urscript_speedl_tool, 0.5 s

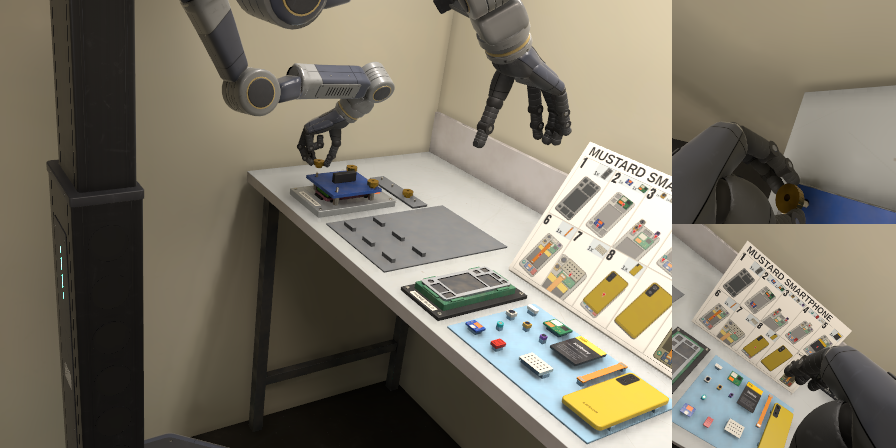R 278 298 990, 0 100 0, 86 0 52, 96, tips 15 -12 123, 21 106 124, 4 106 125, -13 107 122, -28 104 102. L 22 594 1630, 0 100 0, 96 0 -27, 19, tips 15 -28 124, 24 -62 126, 6 -63 125, -10 -43 56, -22 -42 51. Base. Camera 679, 4 42 91, 99 -10 0

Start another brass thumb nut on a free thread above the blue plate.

speedl(in_tool([0.001, 0.001, 0.000, 0.00, 0.00, 0.00]), a=5) # right
rq_move(0) # right
set_thumb([0.000, 0.000, 0.000]) # right
set_index([0.000, 0.000, 0.000]) # right
set_middle([0.000, 0.000, 0.000]) # right
set_ring([0.000, 0.000, 0.000]) # right
set_little([0.000, 0.000, 0.000]) # right
speedl(in_tool([0.000, 0.000, 0.017, -0.01, 0.00, -0.80]), a=5) # left
rq_move(245) # left
set_thumb([0.001, -0.003, 0.000]) # left
set_index([0.000, 0.000, 0.000]) # left
set_middle([0.000, 0.002, 0.001]) # left
set_ring([0.000, 0.000, 0.000]) # left
set_little([0.000, 0.000, 0.000]) # left
set_base([0.000, 0.000, 0.000])
